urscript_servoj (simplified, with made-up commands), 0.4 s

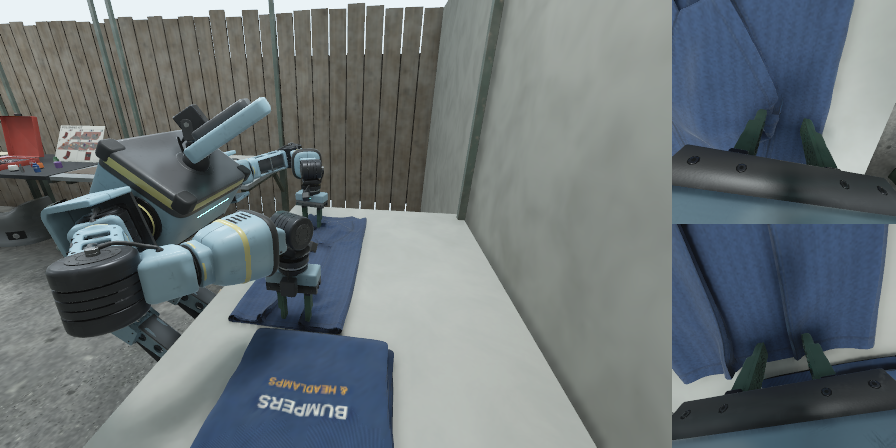R joints 138 48 -100 111 -83 87 -29, 500 -228 24, 0 -1 -100, 100 1 0, 45. L joints 138 64 -96 130 98 -90 -36, 410 270 34, 0 0 -100, -98 20 0, 45. Torso joints 266. Base. Camera 689 -752 481, -17 90 -39, 98 18 0
right: servoj([2.4062, 0.8457, -1.7476, 1.9330, -1.4520, 1.5121, -0.5141])
right: rq_move(150)
left: servoj([2.4104, 1.1165, -1.6787, 2.2655, 1.7058, -1.5759, -0.6235])
left: rq_move(151)
set_torso([0.266])
set_base([0.000, 0.000, 0.0000])

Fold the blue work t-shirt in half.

right: servoj([2.4397, 0.8704, -1.7506, 1.9931, -1.4299, 1.5205, -0.4806])
left: servoj([2.4343, 1.1412, -1.6632, 2.3235, 1.7360, -1.5923, -0.5879])
set_torso([0.263])
